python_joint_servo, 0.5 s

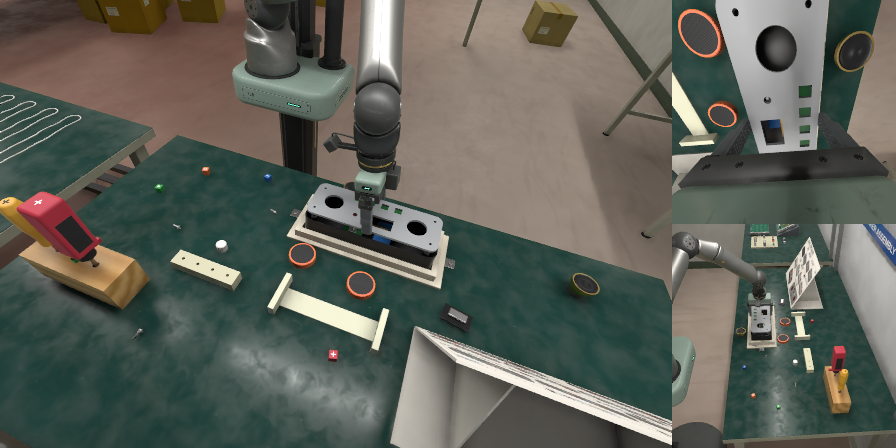R joints -70 51 -35 93 47 46 103, 432 437 83, 0 14 -99, -100 1 0, 97. Torso joints 543. Base. Camera 888 486 550, -63 -18 -76, -34 94 6
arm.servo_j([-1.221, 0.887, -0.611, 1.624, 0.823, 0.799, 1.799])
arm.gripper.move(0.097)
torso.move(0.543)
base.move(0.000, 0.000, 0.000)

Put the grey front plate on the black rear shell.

arm.servo_j([-1.211, 0.908, -0.595, 1.621, 0.836, 0.779, 1.788])
arm.gripper.move(0.087)
